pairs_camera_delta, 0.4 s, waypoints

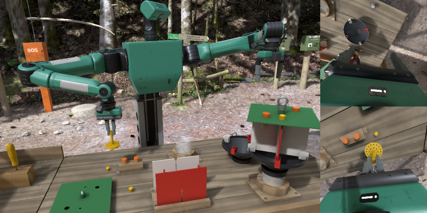R -233 124 1042, 4 96 29, -100 4 0, 14. L 510 -139 1027, 4 95 30, 95 -13 28, 110. Base. Camera 1368, -4 -95 -29

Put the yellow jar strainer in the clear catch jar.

R: position x=+95 y=-22 z=+3 rotation rx=+0.0 ry=+0.0 rz=-0.2 grip=-14 | L: position x=+0 y=+0 z=+0 | base forward=+0 left=+0 turn_left=+0.0
